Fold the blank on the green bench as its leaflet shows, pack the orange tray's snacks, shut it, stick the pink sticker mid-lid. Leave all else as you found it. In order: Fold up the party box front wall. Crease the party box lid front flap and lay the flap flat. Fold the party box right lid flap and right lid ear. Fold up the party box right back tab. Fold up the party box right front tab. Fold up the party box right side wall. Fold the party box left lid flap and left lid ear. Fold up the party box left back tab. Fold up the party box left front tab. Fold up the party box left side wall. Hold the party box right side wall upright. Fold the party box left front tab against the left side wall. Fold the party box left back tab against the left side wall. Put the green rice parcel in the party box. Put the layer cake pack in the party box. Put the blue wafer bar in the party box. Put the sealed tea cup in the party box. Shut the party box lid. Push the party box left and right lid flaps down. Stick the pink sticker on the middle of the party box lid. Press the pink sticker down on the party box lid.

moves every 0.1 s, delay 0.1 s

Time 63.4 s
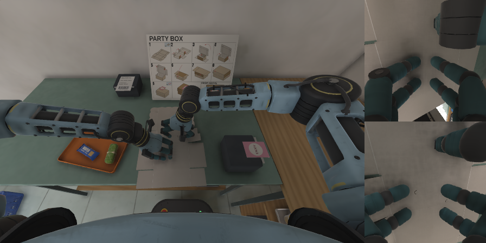C554 R497621324476597499403476498036t519474610i519526611m481527611r481473611e581549304 L488619302548588500588452499013t519515631i519486631m481486631r481515631e394542284 E500554

R510507500501500478500 Li500489503
R510507500500500478500
R515504500500500483500
R520501500
R526498500 Lm500487504
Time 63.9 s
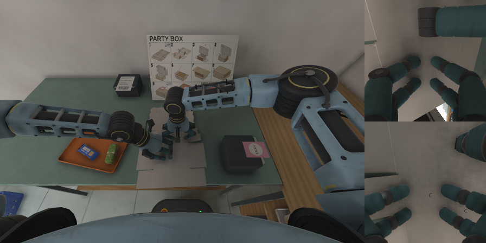C554 R502624324506600499400506498036t519474610i519526611m481527611r481473611e569545307 L488620302548588500588452499013t519515631i519486631m481486631r481515631e394542284 E500554

R528497500
R524490500
R518483500
R513480499 Li500489503
R511483499e510488497
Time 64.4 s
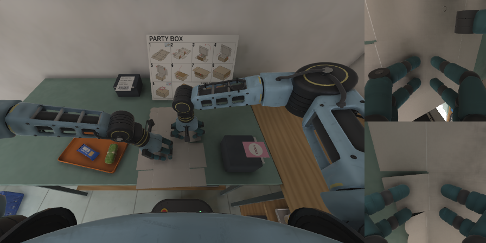C554 R511622324509600500400509498036t519474610i519526611m481527611r481473611e576543306 L488620302548588500588452499013t519515631i519486631m481486631r481515631e394542284 E500554

R509489500
Lm500487503
hold
R501499499
Lm500486503
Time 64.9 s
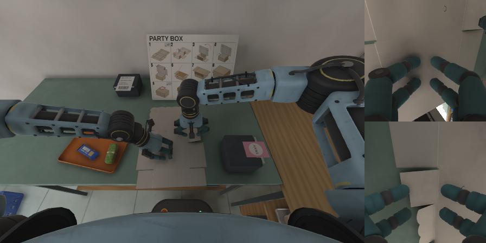C554 R514617324509600500400509498036t519474610i519526611m481527611r481473611e579539305 L488619302548588500588452499013t519515631i519486631m481486631r481515631e394542284 E500554

hold
R499494500
R497479500
R498471500500500502500
R503478499500500508500
R509491500500500514500
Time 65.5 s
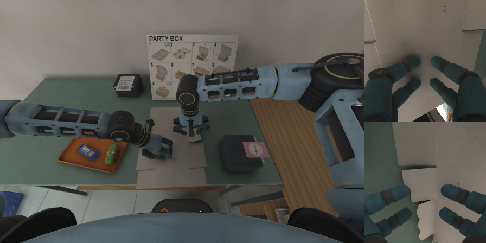C554 R514612324509600500400509498036t519474610i519526611m481527611r481473611e580537304 L488619302548588500588452500013t519515631i519486631m481486631r481515631e394542284 E500554

R514501500500501518500 Li500488503
R516504500500500520500
R516505500500500521500
R514505499499500518500
R509504500499500512500
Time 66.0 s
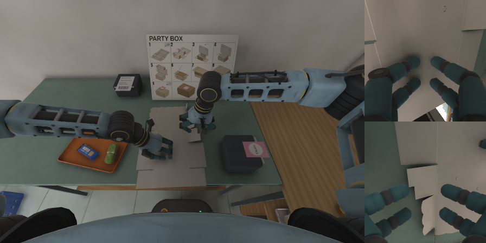C554 R518611324486599500401486498036t519474610i519526611m481527611r481473611e596541298 L488619302548588500588452500013t519515631i519485631m481485631r481515631e394542284 E500554

Li500489503
R501501500500500502500
hold
hold
hold
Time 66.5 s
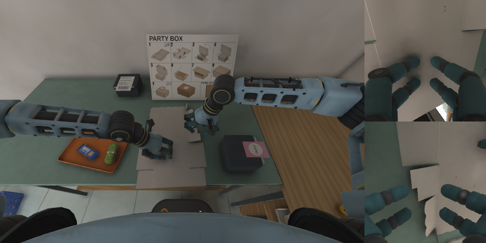C554 R520612324475597499403475498036t519474610i519526611m481527611r481473611e602543295 L488619302548588500588452500013t519515631i519485631m481485631r481515631e394542284 E500554

Lm500487504
hold
R499500500
hold
L500505499
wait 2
R501513501500499500500e499503501
R502525502500498500500e496508503 Li500490503
R502529502
